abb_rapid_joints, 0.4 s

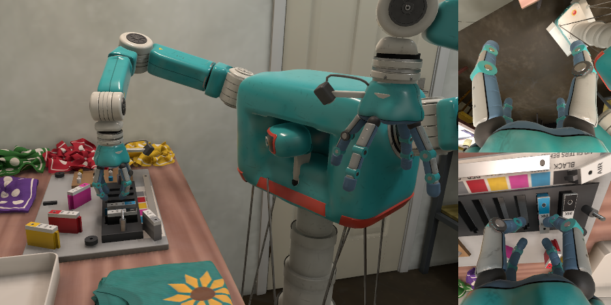R joints 101 69 -103 110 -77 68 -141, 443 -278 90, -1 0 -100, 96 28 -1, 41, tips 0 -27 123, 27 0 123, 0 27 123, -27 0 123. L joints 100 94 -61 124 -57 104 -32, 317 333 301, 1 1 -100, 0 -100 -1, 126, tips 0 73 123, 73 0 123, 0 -73 123, -73 0 123. Torso joints 379. Base. Camera 817 598 488, -62 -73 -30, -77 64 3
T_ROB_R: MoveAbsJ [100.8,69.2,-102.9,109.9,-77.3,67.8,-141.2], vmax, fine, tool0;
T_ROB_R: g_MoveTo 41.0;
T_ROB_R: Set_thumb [0.0,-27.1,123.0];
T_ROB_R: Set_index [26.6,0.0,123.2];
T_ROB_R: Set_middle [0.0,27.4,123.0];
T_ROB_R: Set_ring [-27.3,0.0,123.1];
T_ROB_L: MoveAbsJ [100.3,94.5,-61.4,124.3,-56.8,103.8,-32.3], vmax, fine, tool0;
T_ROB_L: g_MoveTo 126.1;
T_ROB_L: Set_thumb [0.0,72.7,123.1];
T_ROB_L: Set_index [72.8,0.0,123.1];
T_ROB_L: Set_middle [0.0,-72.8,123.1];
T_ROB_L: Set_ring [-72.8,0.0,123.1];
Set_torso [379.3];
Set_base [0.0,0.0,0.0];

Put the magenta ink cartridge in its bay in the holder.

T_ROB_R: MoveAbsJ [100.5,76.6,-106.2,100.5,-74.0,69.2,-135.8], vmax, fine, tool0;
T_ROB_R: g_MoveTo 41.9;
T_ROB_R: Set_thumb [0.0,-26.8,123.2];
T_ROB_R: Set_index [27.1,0.0,123.3];
T_ROB_R: Set_middle [0.0,27.7,123.6];
T_ROB_R: Set_ring [-27.9,0.0,123.0];
T_ROB_L: MoveAbsJ [100.4,94.5,-61.3,124.2,-56.7,103.9,-32.3], vmax, fine, tool0;
Set_torso [378.4];
Set_base [-0.3,0.0,0.0];
